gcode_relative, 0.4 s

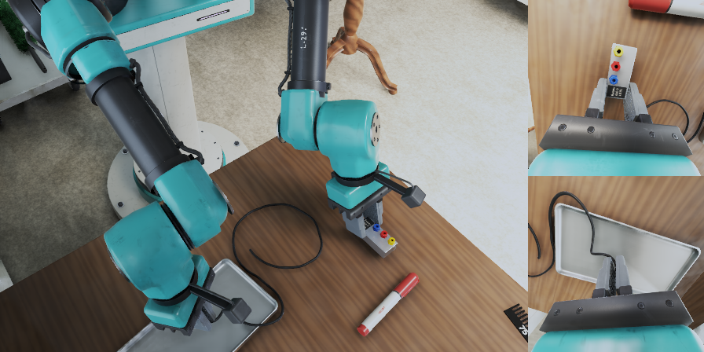R 876 -216 834, 18 18 -97, 71 -70 0, 5. L 838 101 813, 34 7 -94, 20 -98 0, 29. Camera 1184 -269 1562, -54 28 -79, 46 89 0

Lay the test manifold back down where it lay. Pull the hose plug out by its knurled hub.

T1 G91 G1 X0.0 Y0.0 Z0.0 A0.0 B0.0 C0.0 S0.0
T2 G91 G1 X0.3 Y0.0 Z-8.6 A0.0 B0.1 C0.4 S0.4
